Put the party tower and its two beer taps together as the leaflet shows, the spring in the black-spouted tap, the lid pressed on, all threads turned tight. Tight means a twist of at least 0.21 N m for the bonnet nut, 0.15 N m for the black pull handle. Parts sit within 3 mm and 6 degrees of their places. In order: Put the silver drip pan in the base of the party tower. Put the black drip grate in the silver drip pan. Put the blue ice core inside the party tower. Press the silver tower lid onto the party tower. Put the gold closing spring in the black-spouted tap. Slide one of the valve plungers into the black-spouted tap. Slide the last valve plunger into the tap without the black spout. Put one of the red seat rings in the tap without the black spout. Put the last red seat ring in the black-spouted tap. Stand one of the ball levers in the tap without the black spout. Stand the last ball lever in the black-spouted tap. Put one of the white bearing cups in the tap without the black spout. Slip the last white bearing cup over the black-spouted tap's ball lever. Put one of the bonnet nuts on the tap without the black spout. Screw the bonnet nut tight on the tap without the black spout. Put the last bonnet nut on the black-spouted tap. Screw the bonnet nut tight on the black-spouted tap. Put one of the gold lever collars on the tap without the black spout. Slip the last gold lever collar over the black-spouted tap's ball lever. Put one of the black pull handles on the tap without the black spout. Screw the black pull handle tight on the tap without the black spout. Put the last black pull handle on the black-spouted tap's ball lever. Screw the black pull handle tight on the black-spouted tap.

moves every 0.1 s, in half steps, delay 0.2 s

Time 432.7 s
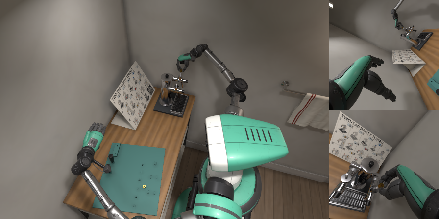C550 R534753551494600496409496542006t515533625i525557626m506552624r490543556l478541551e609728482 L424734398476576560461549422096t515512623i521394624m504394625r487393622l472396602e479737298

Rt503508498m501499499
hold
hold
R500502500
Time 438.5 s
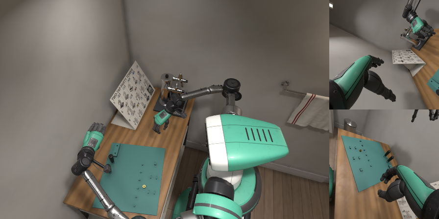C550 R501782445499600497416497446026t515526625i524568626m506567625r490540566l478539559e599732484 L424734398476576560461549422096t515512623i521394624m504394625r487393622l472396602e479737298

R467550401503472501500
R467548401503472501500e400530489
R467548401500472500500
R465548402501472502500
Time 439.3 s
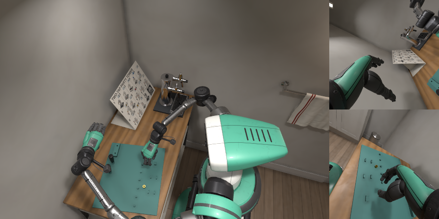C550 R486804402500600499446499416026t515526625i524568626m506567625r490540566l478539559e559746480 L423734398476576560462549422096t515512623i521394624m504394625r487393622l472396602e479737298

R470544415501474502500e426524437
R476532436501482502500
R485520459501488502500
R492510480
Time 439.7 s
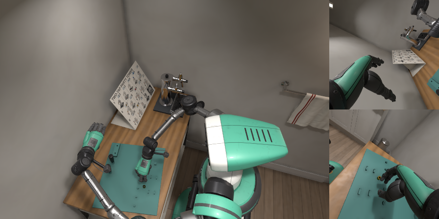C550 R479814383501600500464500407026t515526625i524568626m506567625r490540566l478539559e541753467 L423734398476576560461549422096t515512623i521394624m504394625r487393622l472396602e479737298

R497504490
R499502496
R499500498500498500500
hold
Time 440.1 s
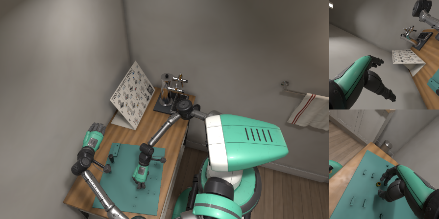C550 R477817377500600500469500405026t515526625i524568626m506567625r490540566l478539559e536755462 L423735398476576560461549422096t515512623i521394624m504394625r487393622l472396602e479737298

hold
hold
R498514494
R496528487
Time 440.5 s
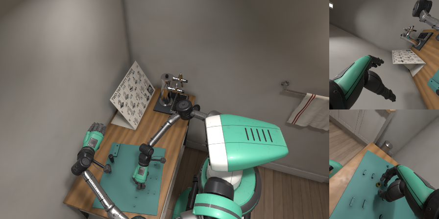C550 R477817376500600500470500405026t515526625i524568626m506567625r490540566l478539559e536755462 L423734398476576560461549422096t515512623i521394624m504394625r487393622l472396602e479737298

R498536486
R498530492
R499518498
hold
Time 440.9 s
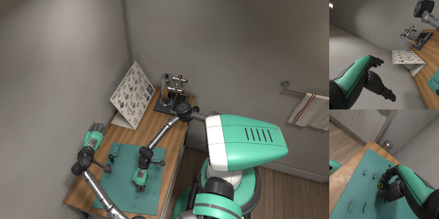C550 R476822374500600500470500405026t515526625i524568626m506567625r490540566l478539559e535757460 L423735398476576560462549422096t515512623i521394624m504394625r487393622l472396602e479737298

Ri499500500
hold
Rt500504500i500496500m500498501
Rt500506500i500494500m500496501
Ri500494500m500495500
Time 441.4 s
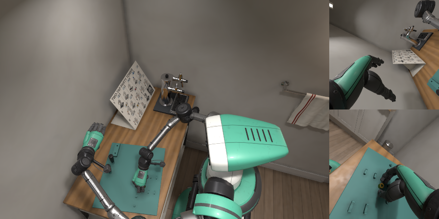C550 R476823374500600500470500405026t515526625i524567626m506567625r490540566l478539559e535758459 L424734398476576560461549422096t515512623i521394624m504394625r487393622l472396602e479737298

Rt500505500i500493500m500494500
Rt500505500i500493500m500494500
Rt500505500i500493500m500495500
Rt500501500i500497499m500494500
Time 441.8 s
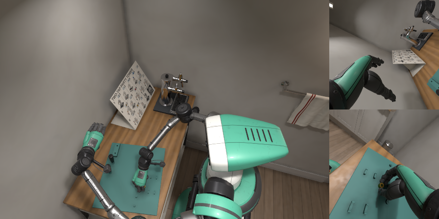C550 R476823374500600500470500405014t515532625i524561626m506561626r490540566l478539559e535758459 L424734398476576560461549422096t515512623i521394624m504394625r487393622l472396602e479737298

Rm500494499
Rm500494500
Rt501506499i499495499m500499499
Rt501510497i498492498m500499498r500500498l501500499
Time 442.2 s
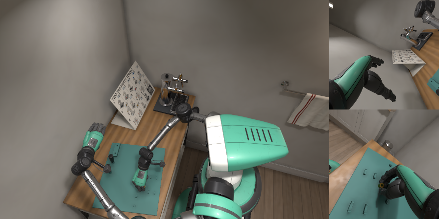C550 R476823374500600500470500405008t514533625i525559626m506554625r490540566l478539559e535758459 L424734398476576560461549422096t515512623i521394624m504394625r487393622l472396602e479737298

Rt502513496i498491497m499498497r500500497l501500497
R501502504
R501490504t502511497r500500497
R501476502m500498500r500500497l501500498
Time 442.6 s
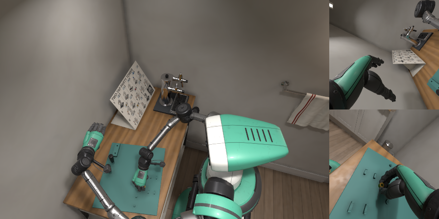C550 R476823374500600500470500405006t514535624i524558626m506553624r490540564l479539558e535758459 L424734398476576560461549422096t515512623i521394624m504394625r487393622l472396602e479737298

R500468500i498490497l501501498
R502474499r500500497l500500498
R502484499l500500498
Rr500501497l500500498
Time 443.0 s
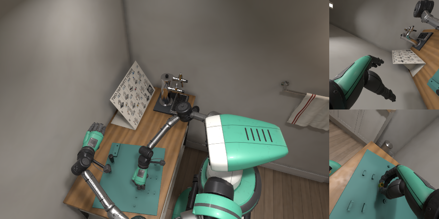C550 R476820374500600500470500405005t514535624i525559626m506552624r490540561l479539555e535757460 L423735398476576560461549422096t515512623i521394624m504394625r487393622l472396602e479737298

R500498500
hold
R501498504500502500500r499501499l500501499
R506488519500506500500
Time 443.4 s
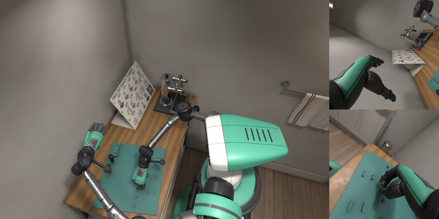C550 R476818374500600500470500405004t514536624i525558626m506552624r491541558l479540553e535756460 L423734398476576560461549422096t515512623i521394624m504394625r487393622l472396602e479737298

R512476540498512501500e528480537
R521464567498518501500i497489496m500499500r500501499l500501499
R526456584498522501500
R529448594500524500500
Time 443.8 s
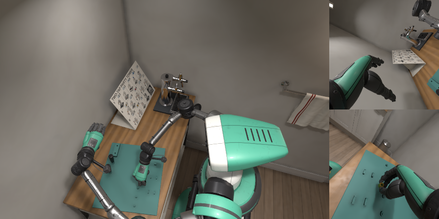C550 R477816378500600500466500406004t514536624i525558626m506552624r490541557l479541552e538754464 L423735398476576560461549422096t515512623i521394624m504394625r487393622l472396602e479737298

R531446595500526500500
R531446595499526498500
R529446596499526498500
R529446596500526500500e591458537
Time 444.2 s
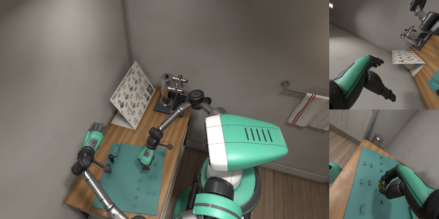C550 R484804399499600499448499415005t514535624i524558626m506552625r490542556l478542551e553748477 L423734398476576560461549422096t515512623i521394624m504394625r487393622l472396602e479737298

R531446595500526500500
R531446595498524501500
R531444595497524499500
R531444595499526498500
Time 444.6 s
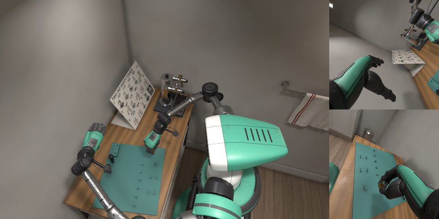C550 R489795416498600499435498424005t514535624i524558626m506552625r490542556l478542551e573740484 L423735398476576560461549422096t515512623i521394624m504394625r487393622l472396602e479737298

R531444593500526500500
R531446593500526500500
R531444595500526500500t503511497m500501500r500501499
R531444595500526500500
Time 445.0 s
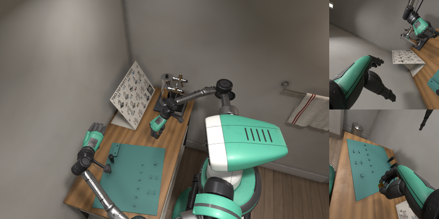C550 R497782437497600498421497439005t514535624i524558626m506552625r490542556l478542551e592734486 L423734398476576560461549422096t515512623i521394624m504394625r487393622l472396602e479737298

R531444593499526498500
R531444593499526498500
R531444593498526501500
R531446595498524501500e540498486
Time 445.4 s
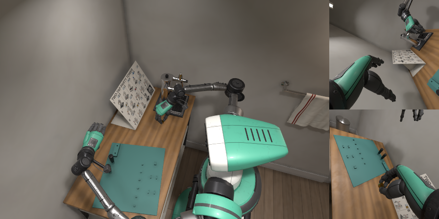C550 R503771457497600498411497455005t514535624i524558626m506553625r490543556l478542551e606730483 L424734398476576560461549422096t515512623i521394624m504394625r487393622l472396602e479737298

R531448595500524500500e532504488
R531450595500526500500
R532452597500526500500
R535454598500526500500
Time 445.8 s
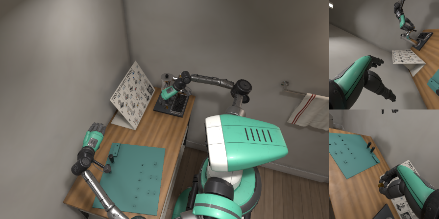C550 R509761474496600498405496469005t514535624i524558626m506553625r490543556l478542551e615729480 L424734398476576560461549422096t515512623i521394624m504394625r487393622l472396602e479737298

R535456598500526500500
R533462601500526500500
R534468603500526500500
R534478605500526500500
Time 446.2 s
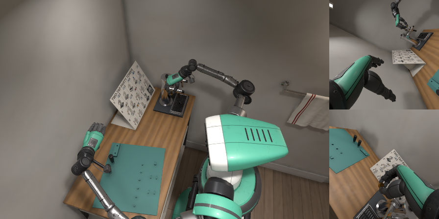C550 R516750496495600498401495490005t514535624i524558626m506553625r490543556l478542551e618729478 L424734398476576560461549422096t515512623i521394624m504394625r487393622l472396602e479737298

R533490601500526500500
R528504585500522500500
R522518564500516500500
R511526536
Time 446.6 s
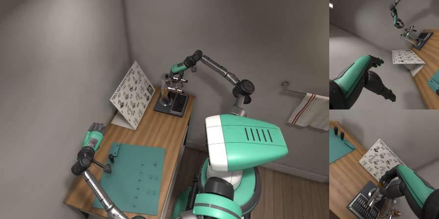C550 R523747517494600498400495508005t514535624i524558626m506553625r490543556l478542551e618728478 L424734398476576560461549422096t515512623i521394624m504394625r487393622l472396602e479737298

R505526515502504499500
R501518502
R500510500
R499504498
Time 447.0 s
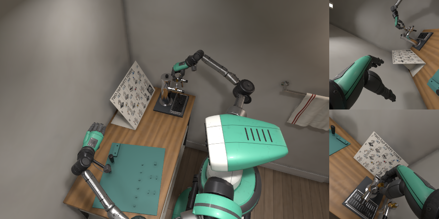C550 R526752524495600498401495514005t514535624i524558626m506553625r490543556l478542551e618728478 L423734398476576560461549422096t515512623i521394624m504394625r487393622l472396602e479737298

hold
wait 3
R502500499
R502502499
R501504497
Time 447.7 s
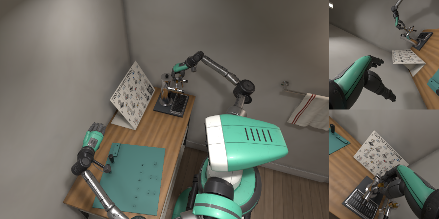C550 R525753524495600499401495514005t514535624i524558626m506553625r490543556l478542551e618728478 L424734398476576560461549422096t515512623i521394624m504394625r487393622l472396602e479737298

R501504497
R502504499
Rt504510497
R500502500
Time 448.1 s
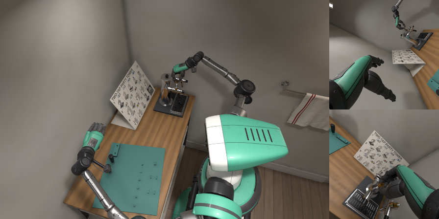C550 R526753524495600499401495514005t514535624i524558626m506553625r490543556l478542551e619728478 L424734398476576560461549422096t515512623i521394624m504394625r487393622l472396602e479737298

hold
hold
hold
hold
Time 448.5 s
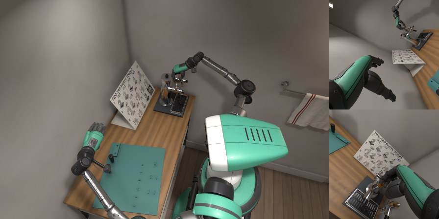C550 R526754524495600499401495514005t514535625i524558626m506553625r490543556l478542551e619728477 L424734398476576560461549422096t515512623i521394624m504394625r487393622l472396602e479737298

R500502500
R501506502
R501512502
R500514500
R499520498e504510499
R502526499e504508499
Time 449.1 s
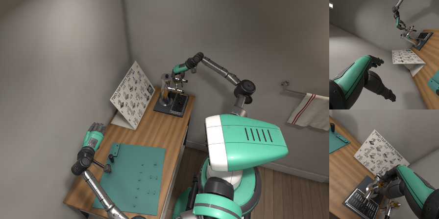C550 R526755524495600499401495514005t514535625i524558626m506553625r490543556l478542551e619728477 L423734398476576560461549422096t515512623i521394624m504394625r487393622l472396602e479737298

R500528500
R502528499
R500516500
hold
